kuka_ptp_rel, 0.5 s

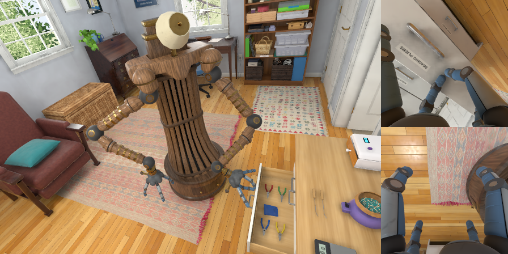R joints 98 74 -145 128 38 -64 -39, 290 -400 420, 0 0 -100, 0 100 0, 195, tips 0 -110 179, 109 0 179, 0 109 179, -109 0 179. L joints 30 51 -120 91 -1 -107 129, 649 183 454, 61 61 -50, -36 -36 -86, 3, tips 0 14 179, 146 0 158, 0 -9 176, -146 0 158. Torso joints 95. Camera 1330 -374 1632, -78 23 -58, 39 91 -16

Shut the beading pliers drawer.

R: PTP_REL {A1 -0.16, A2 -0.11, A3 0.08, A4 -0.07, A5 0.05, A6 -0.12, A7 0.03}
L: PTP_REL {A1 2.76, A2 3.42, A3 -0.40, A4 -3.56, A5 1.44, A6 7.13, A7 -1.52}
L: GRIP(14.7)
L: SET_middle({middle_x 0.7, middle_y -7.8, middle_z 3.8})
